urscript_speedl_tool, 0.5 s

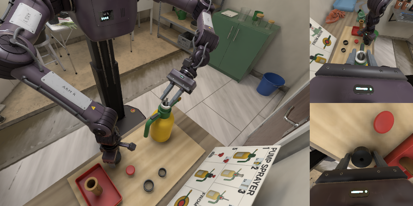R -135 703 266, 0 100 0, -7 0 -100, 72. L 79 453 406, -57 57 -59, -72 0 70, 32. Base. Camera 729, 5 76 65, 100 -7 0

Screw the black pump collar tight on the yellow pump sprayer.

speedl(in_tool([0.000, 0.000, -0.005, 0.00, 0.00, 0.00]), a=5) # right
rq_move(154) # right
speedl(in_tool([-0.003, -0.001, -0.005, 0.00, 0.02, 0.00]), a=5) # left
rq_move(182) # left
set_base([0.000, 0.000, 0.000])
